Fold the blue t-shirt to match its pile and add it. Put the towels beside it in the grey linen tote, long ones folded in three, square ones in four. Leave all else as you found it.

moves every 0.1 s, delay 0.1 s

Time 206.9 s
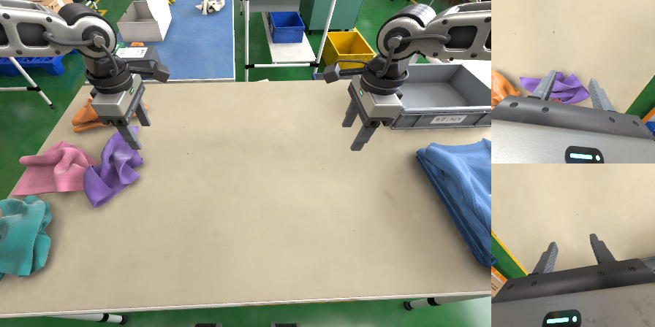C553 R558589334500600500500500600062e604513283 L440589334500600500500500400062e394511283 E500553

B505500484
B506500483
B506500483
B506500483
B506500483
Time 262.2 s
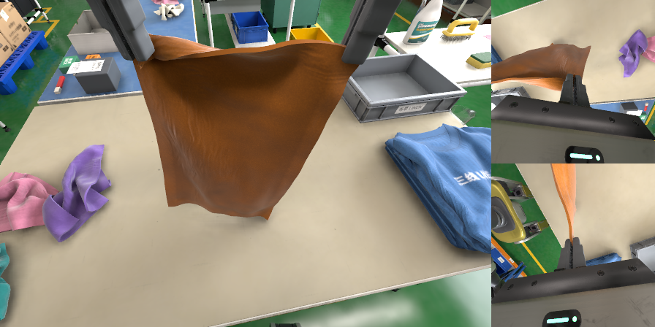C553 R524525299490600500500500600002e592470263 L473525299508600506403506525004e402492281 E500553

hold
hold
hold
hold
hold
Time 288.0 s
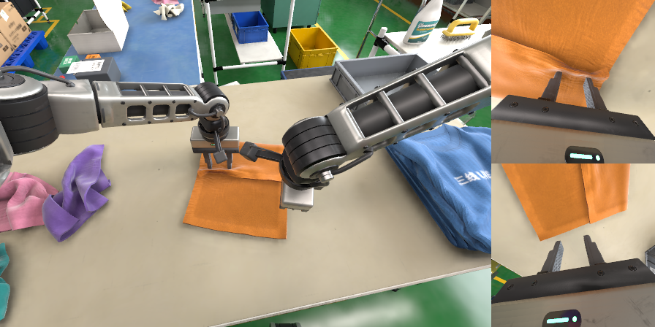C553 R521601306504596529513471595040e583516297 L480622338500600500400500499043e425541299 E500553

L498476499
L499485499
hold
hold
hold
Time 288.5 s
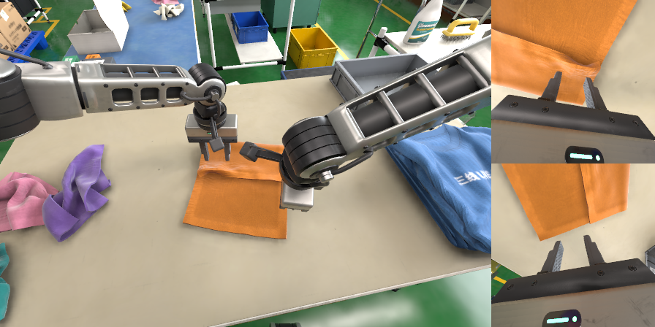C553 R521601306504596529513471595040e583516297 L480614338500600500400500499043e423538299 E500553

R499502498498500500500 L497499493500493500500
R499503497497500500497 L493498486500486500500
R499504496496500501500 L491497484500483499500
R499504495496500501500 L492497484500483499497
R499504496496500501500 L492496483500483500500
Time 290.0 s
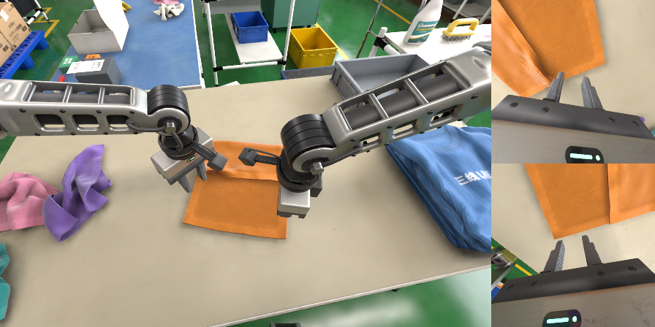C553 R520607300501600509513491599031e584521298 L469609313501600502435502424034e402536289 E500553

R499505495496500501500 L493498484500484500500
R499507494 L495502485501484500500e494501495
R498509492499500500500 L497508487501485499500e495501496
R499511491 L498511489500486499500e496505496
R499511491 L498511488500486500500
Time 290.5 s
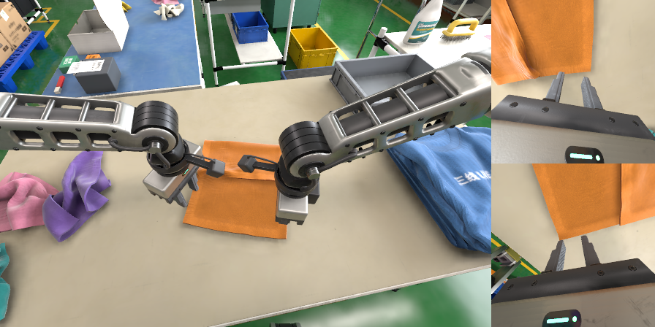C553 R519612297501600504514496599031e583524298 L466611306501600503459504409034e398537286 E500553

R499511491 L498511488500485500500
R499511491 L498511488500485499500
R499511491 L498511489500486499500
R498510492 L499510489500487499500
R499506495 L499506493501492500500
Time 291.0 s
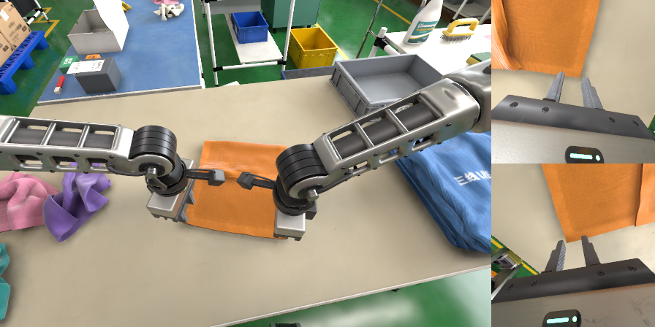C553 R518617292501600504514496599031e581529299 L465617300501600504484504401034e397542284 E500553

L500502498500497500500
L500500500
L500500500500500500500
hold
hold
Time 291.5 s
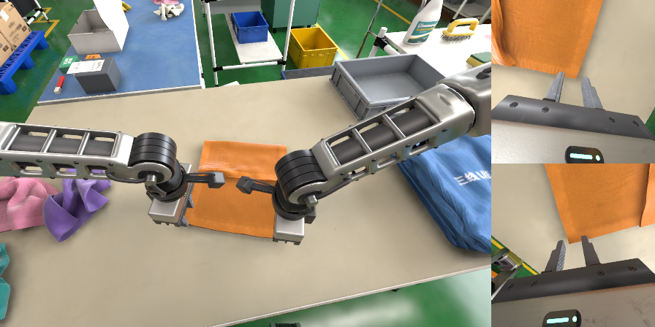C553 R518618292501600504514496599031e581529299 L465618299501600504487504401034e397543284 E500553

R501507499 L500506500
R501513498 L500513500
R501516497 L500516500
R501515497 L500516500
R501512497 L501511500
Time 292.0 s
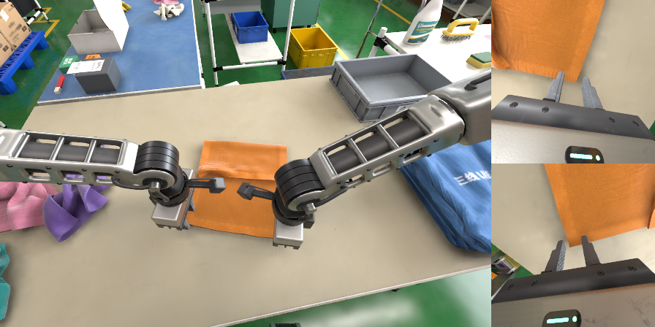C553 R519624291501600504514496599031e580533299 L465624299501600504487504401034e398546283 E500553

R500507499 L501507500
R500505500 L500505500
R500504500 L499505500
R500503500
hold
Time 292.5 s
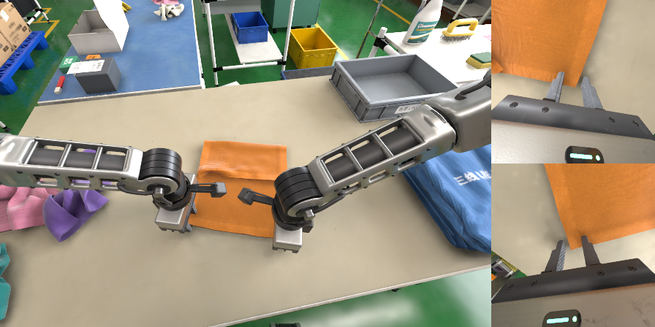C553 R519626291501600505514495599031e580535299 L465626299501600505486505401034e398547284 E500553

R500503500
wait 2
R500503501 L500502502
R501503503499500500494 L500502503499500500491
R501503505 L500502505
R501503505499500500491 L500503504499500500494
R501503505e498498501 L500503505
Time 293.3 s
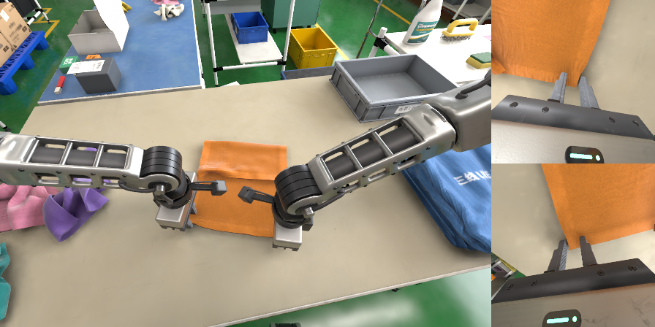C553 R519626292501600505514495599018e580535299 L466626301501600504486504401020e399547284 E500553

R501503505500500500493 L500503505500500500490
R501504505 L500503505
R502504504 L500503504
R502504503499500499494 L500503504500500501495
R502504503499500499494 L499503503500500501495
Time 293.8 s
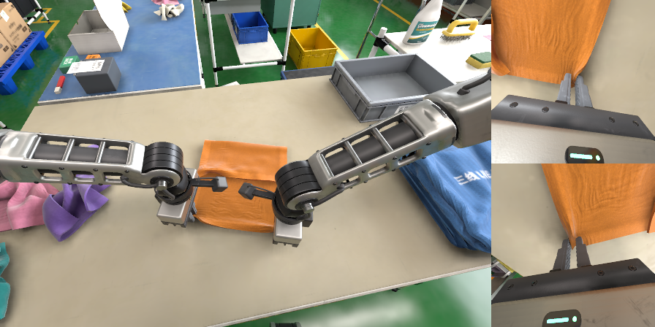C553 R519626294500600505514495599004e580533299 L466626303501600505486505401004e399547285 E500553

R501504501 L499503501
R501504501500500500500
hold
L499503501499500500490
hold
hold
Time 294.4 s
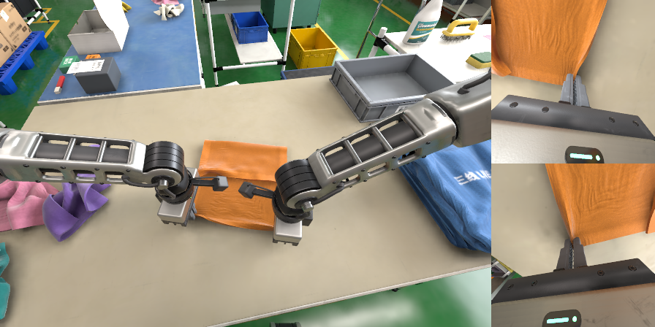C553 R519626294500600505513495599004e580533299 L466625303501600504486504401003e399547285 E500553

hold
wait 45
R501495504 L499494502
R502485507 L500484505
R501479509 L500478506499499500500
R501478508 L500477506498500501500
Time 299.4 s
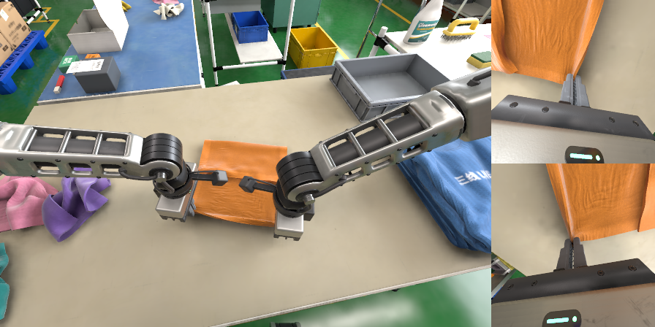C553 R520620296500600505513495599004e582529298 L466620304501600504487504401003e399544285 E500553

R501479512 L501479511498500501500e502485506
R503480516499500500500 L502480516
R503480518498500500500 L502481518499500500500
R503481518497501500500 L503481518498500500500
R502481518497500500500 L503481518
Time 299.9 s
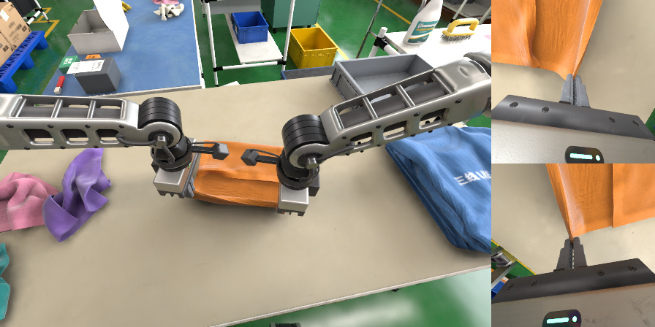C553 R521609304500600502514498599004e585522297 L467609312501600501486501401003e400538288 E500553

R503482518498500500500 L502482518
R503485521498500500500 L502486520499500501500
R504490523498500500500 L503490523
R504493524498500500500e497496501 L504492524499500500500
R504493524498500501500 L504493524499500500500
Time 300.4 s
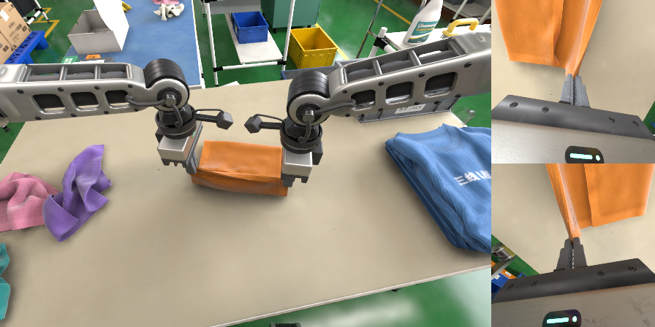C553 R522602315500600498514502599004e586519297 L468602323500600499486499401003e405534291 E500553

R503492524498500501500 L503492524499500500500
R504494524498500500500 L503494524499500500500
R503499523498500500500 L503499523499500500500
R503504522498500500500 L503504522499500501500
R503507521498500500500 L503507521499500501500
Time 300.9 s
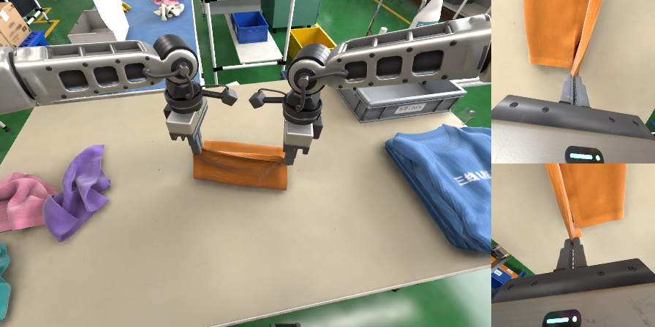C553 R524601328499600494514506599004e583521298 L470601335500600497486497401003e413534296 E500553

R503508521498500500500 L503507522499500500500
R503507522498500500500 L503507522499500500500
R503508521498500500500 L503508521
R504512520497500500500 L503513520499500500500
R503517519497500501500 L502517519499500500500
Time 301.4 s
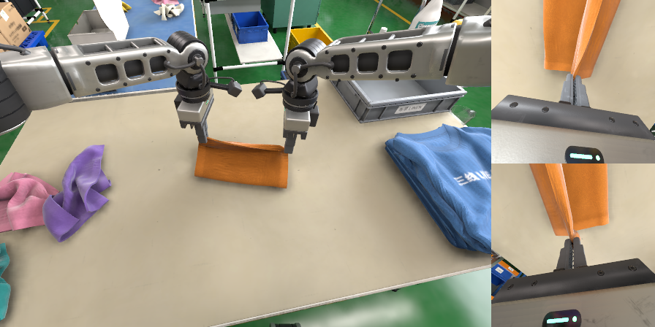C553 R525606339499599489514511598004e577526300 L472605347500600494486494401003e423537299 E500553

R502519519497500501500 L502519519498500501500
R503518518497500500500 L502519518
R503518514497500500500 L502518514499500501500
R501518510497500501500 L501517510499500500500
R501518507497500500500 L501518507499500500500
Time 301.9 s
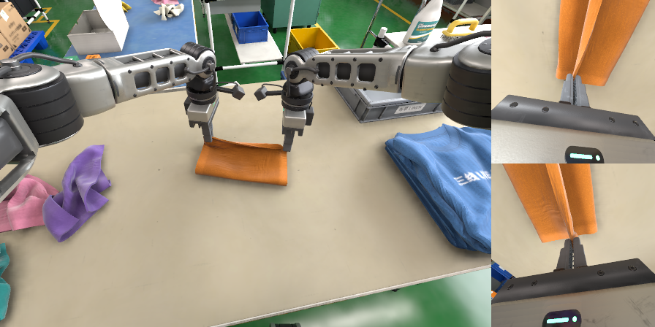C553 R527615347497598483513518598004e567536302 L473615355499600491486491401003e436542301 E500553

R501516507498500500500 L501516507499500500500
R501510505499500500500 L501510505
L500503502
hold
R500500500
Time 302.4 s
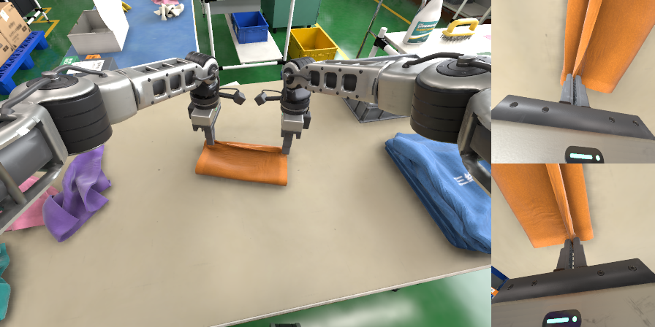C553 R527620349497598480513520597004e562540302 L473620357499600491486490401003e442545300 E500553

hold
R500500500500500500509 L500500500499500501510
R500501500 L500500500499500501509
R500501500500500500514 L501501500500500500511
R500501500
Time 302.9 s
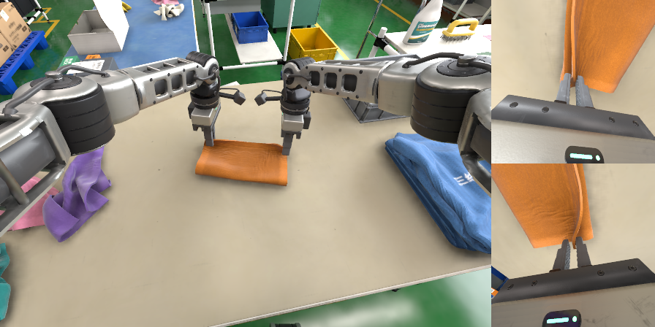C553 R527620349498598480513520597026e562540302 L473620357498599490486490401017e443545300 E500553

R500501500500500500514 L500501500500500500519
hold
R500501500 L500501499
hold
hold
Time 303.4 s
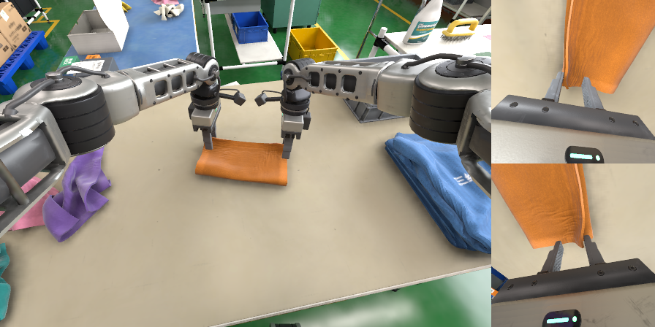C553 R527620349498598480513520597040e562540302 L473620357498599490486490401036e443545300 E500553

hold
R500489503505500499500 L500489503506500499500
R500477506511501499500 L500478504510500498500
R498473504512504498500 L496474501510500498500
R494478500510508498500 L494478498506500499500
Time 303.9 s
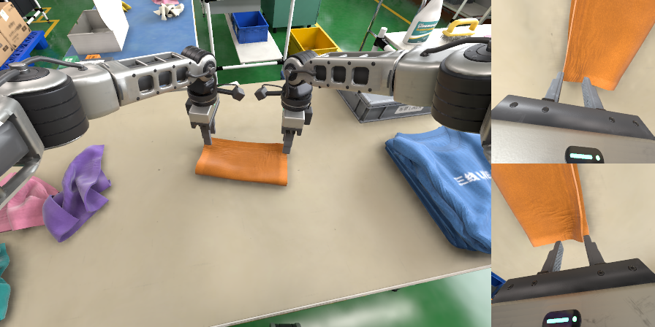C553 R527613350499600492516508598040e569533302 L473613357500600501486501401036e431541300 E500553

R492481498509510499500 L491480498505500499500
R492481498508511499500e508478499 L490481497504500499500
R492480498508511499500 L490480496504500499500
R492481498508510499500 L492482497504500500500
R495489499505506499500 L495489499
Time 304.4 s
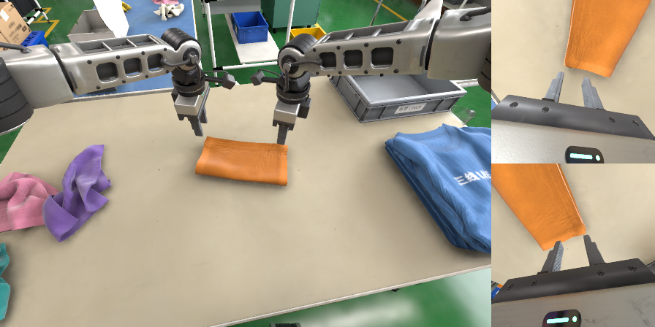C553 R522603349501600508534492594040e573522301 L468602356501600509486510401036e419535298 E500553

R498496500502502500500 L498496499
hold
R500500500
R499500499500501500500 L499499499500499500500
R493500498502506501500 L491495493501496500500
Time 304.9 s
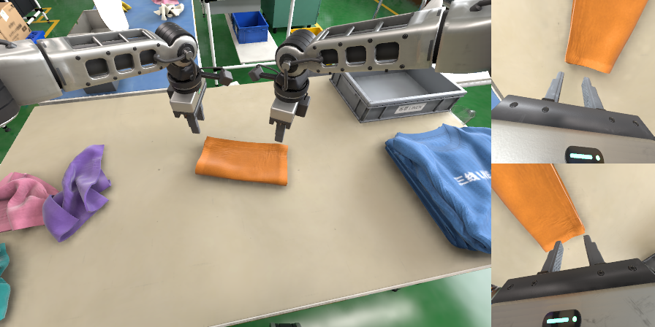C553 R522602349501599510537490593040e573521301 L467601355501600510487510401036e418534298 E500553

R486500497505511502500 L482490487502493500500
R482499496506514503500 L477487483503491500500
R482499495506515503500 L478487482503491500503
R483499496506515503500 L478487482503491500500
R483499496506515503500 L477487482502491500500
